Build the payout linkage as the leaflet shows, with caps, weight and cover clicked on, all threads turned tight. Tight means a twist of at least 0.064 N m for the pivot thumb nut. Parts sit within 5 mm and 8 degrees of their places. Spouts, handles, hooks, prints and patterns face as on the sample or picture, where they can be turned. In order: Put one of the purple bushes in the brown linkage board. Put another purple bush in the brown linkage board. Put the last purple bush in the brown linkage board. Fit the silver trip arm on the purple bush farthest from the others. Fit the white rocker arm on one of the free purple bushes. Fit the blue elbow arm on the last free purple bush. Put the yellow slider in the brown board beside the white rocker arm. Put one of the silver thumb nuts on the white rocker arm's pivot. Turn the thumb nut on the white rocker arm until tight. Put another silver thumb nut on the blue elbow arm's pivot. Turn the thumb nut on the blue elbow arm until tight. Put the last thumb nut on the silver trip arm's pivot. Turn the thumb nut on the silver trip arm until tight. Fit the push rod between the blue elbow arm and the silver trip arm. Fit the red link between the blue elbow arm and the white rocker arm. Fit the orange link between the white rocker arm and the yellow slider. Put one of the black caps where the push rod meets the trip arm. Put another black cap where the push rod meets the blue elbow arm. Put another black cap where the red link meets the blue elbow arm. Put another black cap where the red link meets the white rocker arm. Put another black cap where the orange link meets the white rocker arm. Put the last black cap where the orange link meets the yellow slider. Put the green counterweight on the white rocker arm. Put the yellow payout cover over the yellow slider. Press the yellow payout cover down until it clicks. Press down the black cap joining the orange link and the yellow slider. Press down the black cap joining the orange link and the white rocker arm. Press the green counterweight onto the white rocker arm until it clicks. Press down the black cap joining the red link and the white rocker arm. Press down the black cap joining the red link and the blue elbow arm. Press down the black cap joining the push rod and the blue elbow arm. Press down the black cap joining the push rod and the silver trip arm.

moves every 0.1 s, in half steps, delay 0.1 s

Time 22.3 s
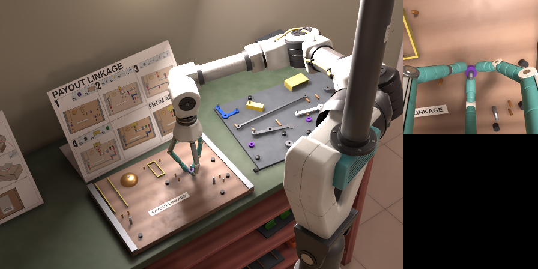C545 R475841565500600500599500489015t500487699i512507700m487508700e558752592

Rt500497500i502501500m498501500
Rt500496500i504502500m497502500
Ri504502500
Rt500498500
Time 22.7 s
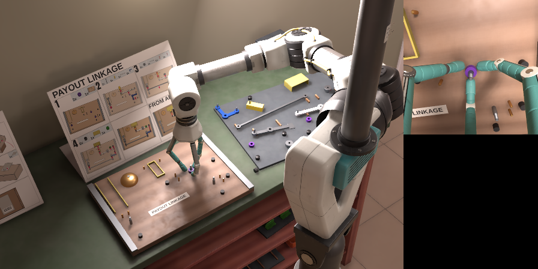C545 R475841565500600500599500489023t500482699i515509700m484509700e558752592

hold
R500488497
R500466497
R510438504
R530414515
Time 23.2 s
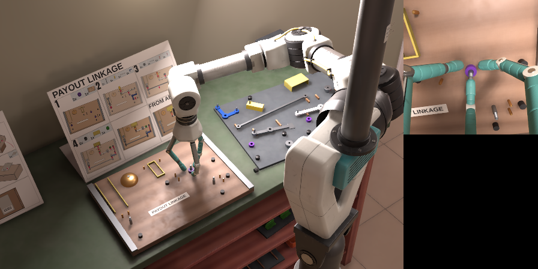C545 R475839565500600500599500489025t500481699i516510700m483510700e558752592

R563410535t500498501i502500500m499501500
R601426557
R631452574t500499500i501500500
R645476585
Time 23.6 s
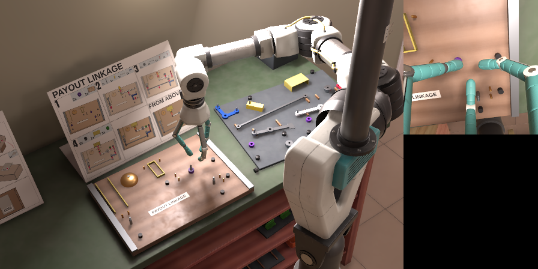C545 R483826570500600500599500489028t500480700i518510700m482510700e568745597

R648492585
R644508584
R629526573
R606544559
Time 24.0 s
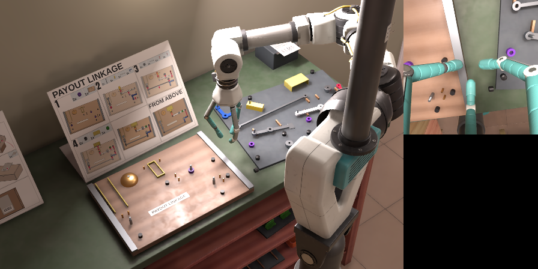C545 R507824584500600500599500489028t500480700i518510700m482510700e594740599

R575556540
R543556524e535500492
R520546511
R506526503
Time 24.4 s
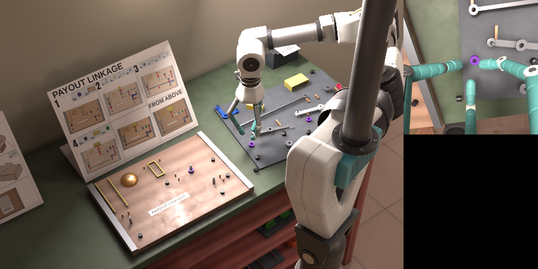C545 R521831592500600500599500489028t500480700i518510700m482510700e608739597

hold
hold
hold
R500506497
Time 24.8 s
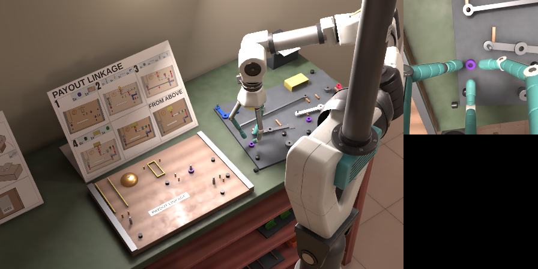C545 R523836593500600500599500489028t500480700i518510700m482510700e608740597

R498512496500498500500
R498518496
R498520496
R500524497
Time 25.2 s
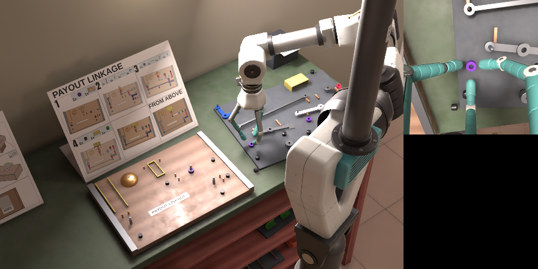C545 R522838593500600500600500490028t500480700i518510700m482510700e608740597

R503526497
R503524497
R500518497
R500510497
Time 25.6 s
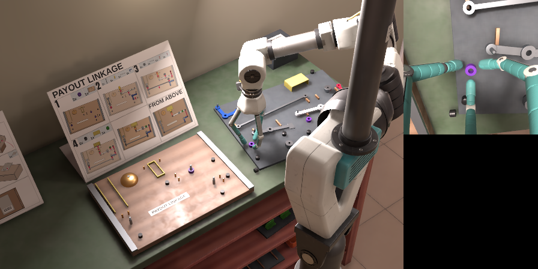C545 R523842593500600500600500490028t500480700i518510700m482510700e607742597

hold
hold
Rt500503500i497498500m503498500
Rt500505500i495497500m505497500
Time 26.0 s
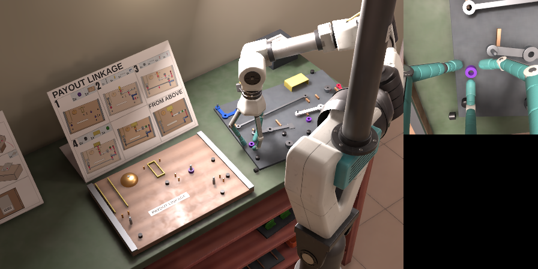C545 R523844593500600500600500490028t500480700i518510700m482510700e607743597

Rt500505500i495497500m505497500
Rt500505500i495497500m505497500
Rt500505500i495497500m505497500
Rt500501500i499500500m501499500
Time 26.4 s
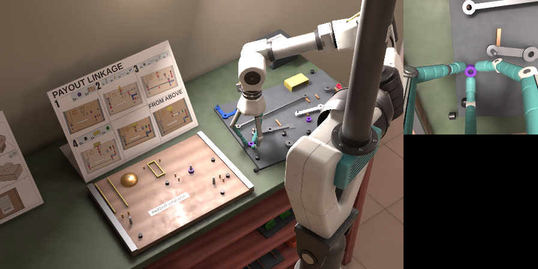C545 R523844593500600500600500490015t500486700i512507700m488507700e607743597

Rt500504498i494497497m506496497
Rt500508497i488494495m512493495
Rt500511496i485492494m516491494
hold
